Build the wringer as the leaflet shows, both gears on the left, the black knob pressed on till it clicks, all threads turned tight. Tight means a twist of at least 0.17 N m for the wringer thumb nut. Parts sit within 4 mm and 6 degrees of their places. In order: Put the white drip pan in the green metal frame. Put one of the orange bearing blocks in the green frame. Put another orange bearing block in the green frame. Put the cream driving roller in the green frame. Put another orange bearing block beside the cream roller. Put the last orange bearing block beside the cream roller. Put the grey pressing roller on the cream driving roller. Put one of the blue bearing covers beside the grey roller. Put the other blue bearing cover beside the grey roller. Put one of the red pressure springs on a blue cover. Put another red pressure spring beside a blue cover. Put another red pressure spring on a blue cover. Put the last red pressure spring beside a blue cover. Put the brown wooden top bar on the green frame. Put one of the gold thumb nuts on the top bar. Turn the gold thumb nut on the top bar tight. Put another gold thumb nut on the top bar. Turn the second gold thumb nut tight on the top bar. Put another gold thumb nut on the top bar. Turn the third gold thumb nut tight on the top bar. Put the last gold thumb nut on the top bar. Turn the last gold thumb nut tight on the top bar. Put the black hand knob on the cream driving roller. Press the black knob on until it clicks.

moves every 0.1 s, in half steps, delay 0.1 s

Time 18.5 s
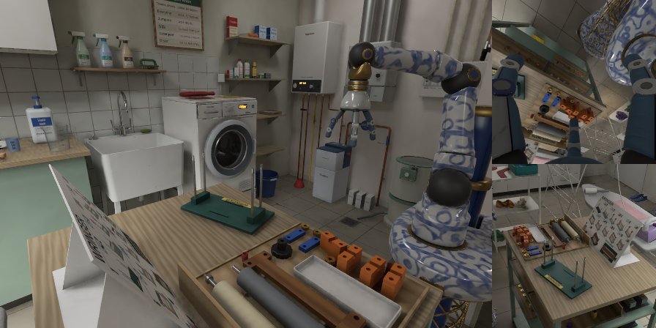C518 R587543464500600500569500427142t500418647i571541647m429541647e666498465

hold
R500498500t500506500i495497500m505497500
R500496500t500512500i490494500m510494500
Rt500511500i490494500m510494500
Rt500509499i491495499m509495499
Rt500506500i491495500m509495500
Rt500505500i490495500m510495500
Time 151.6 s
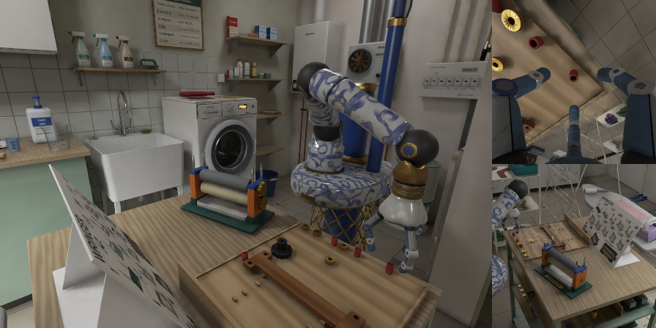C518 R584594380499600500582501443070t500457647i537521646m463522647e547499443

R500502500t500512500i490494500m510494500
R500502500t500512500i490494500m510494500
R500502500t500512500i490494500m510494500
R500502500t500502499i497498499m503498499
R499502501t500506498i492495497m509495497
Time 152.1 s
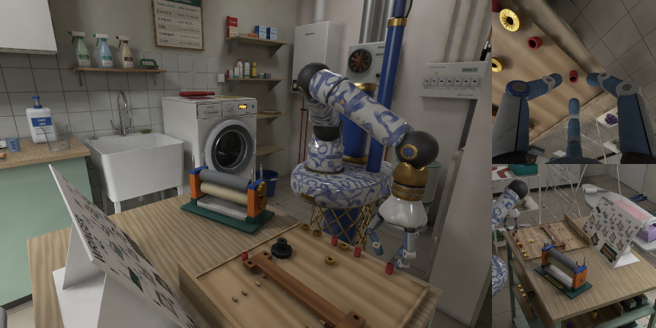C518 R584594379499600500582501443035t500475647i522513647m477513647e547499443

R499502501t500503500i497498500m503498500
R500502500t500503499i496498499m504498499
R500504500t500506498i492496497m508496497
Rt500499501i501501501m499500501
R500502500t500503500i496498499m504497499
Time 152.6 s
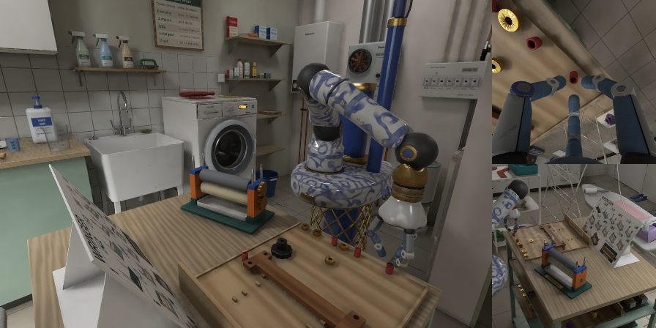C518 R584595380499600500582501443021t500481644i515509644m485509644e547499443

R500502500t500497502i504502503m496502503
R500502500t500502500i498498500m502499500
R500502500t500498501i503501502m497502502
R500504500i502501501
R500514500m498501501
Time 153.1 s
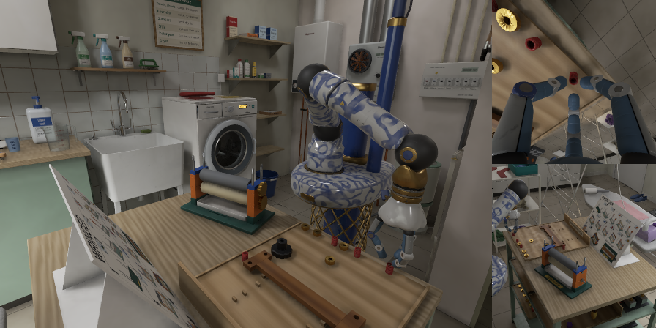C518 R584596380499600500582501443023t500480646i517509646m483510646e547500442

R497526500
R497528500
R500522500
R501510501
hold
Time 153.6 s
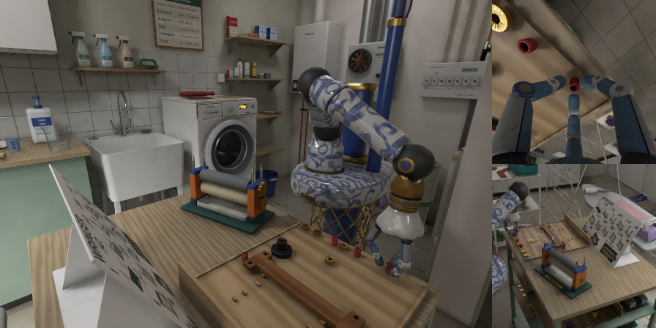C518 R584602379499600500582501443026t500479647i518510647m482510647e547502441

hold
R500500500t500504501i496498500m504498500
hold
Rt500505501
Rt500507499i496498500m504498500
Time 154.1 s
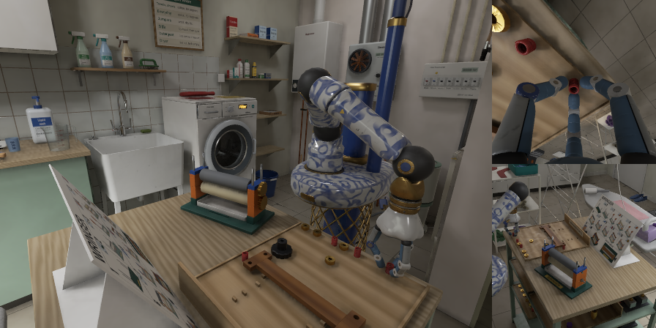C518 R584602379499600500582501443018t500483648i515509647m485509647e547502441

Ri496498500m504498500
Ri496498500m504498500
Rt500503500i496497500
Rt500504499m505497498
Rt500506499i495496499m506496498
